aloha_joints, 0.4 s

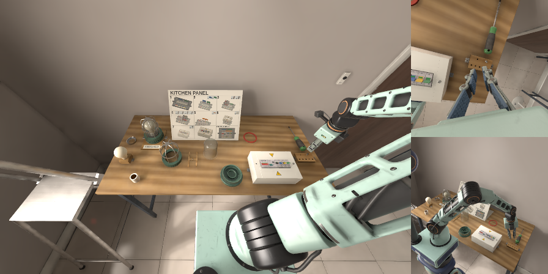R joints 77 35 39 105 -38 38 -49, 394 -404 130, 15 -18 -97, 51 -83 23, 19. Torso joints 416. Base. Head 0 50. Camera -4 135 687, 64 0 -77, 0 -100 0
[1.351, 0.619, 0.676, 1.839, -0.664, 0.657, -0.864, 0.13, 0.416, 0.000, 0.000, 0.000, -0.001, 0.878]

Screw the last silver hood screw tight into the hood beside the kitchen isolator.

[1.396, 0.800, 0.811, 1.645, -0.775, 0.871, -1.452, 0.16, 0.416, 0.000, 0.000, 0.000, 0.000, 0.878]
